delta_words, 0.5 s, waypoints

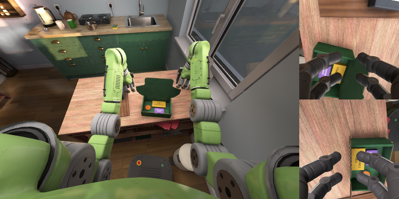R 213 517 486, -13 99 1, -10 0 -100, 22, tips 19 -19 147, 18 19 147, -18 19 147, -18 -19 147. L -128 519 454, 12 99 12, -18 -9 98, 22, tips 18 19 146, 18 -19 147, -18 -19 147, -18 19 147. Base. Camera 1539, 0 82 57, 100 0 0

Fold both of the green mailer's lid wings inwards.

R down 2 tipaway 0 close 1i500500500m500500500r500500500 L right 46 down 1 away 59 tipnear 6 cw 16 close 1t500500500i500500500m500500500r500500500 B500500500
